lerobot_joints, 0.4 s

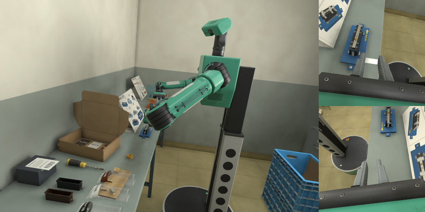R joints 8 66 -20 94 -66 84 -96, 443 -407 162, -15 73 -67, 98 20 -1, 19. L joints 55 43 -95 114 -107 27 -24, 425 4 114, 2 -77 -64, -100 -3 0, 28. Torso joints 791. Base. Camera 243 1293 623, 11 -96 -27, -99 -14 9
{"right_j1.pos": 8.0, "right_j2.pos": 66.5, "right_j3.pos": -20.3, "right_j4.pos": 94.0, "right_j5.pos": -65.9, "right_j6.pos": 84.0, "right_j7.pos": -96.5, "right_grip.pos": 17, "left_j1.pos": 55.2, "left_j2.pos": 42.6, "left_j3.pos": -95.1, "left_j4.pos": 113.6, "left_j5.pos": -107.2, "left_j6.pos": 27.2, "left_j7.pos": -24.4, "left_grip.pos": 25, "t1.pos": 791.0, "forward.pos": 0.0, "left.pos": 0.0, "turn_left.pos": 0.0}

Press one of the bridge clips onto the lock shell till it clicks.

{"right_j1.pos": 7.8, "right_j2.pos": 66.5, "right_j3.pos": -20.2, "right_j4.pos": 94.1, "right_j5.pos": -65.9, "right_j6.pos": 83.9, "right_j7.pos": -96.5, "right_grip.pos": 17, "left_j1.pos": 56.9, "left_j2.pos": 31.6, "left_j3.pos": -95.7, "left_j4.pos": 100.3, "left_j5.pos": -98.2, "left_j6.pos": 27.2, "left_j7.pos": -32.9, "left_grip.pos": 0, "t1.pos": 791.3, "forward.pos": 0.0, "left.pos": -0.1, "turn_left.pos": 0.0}
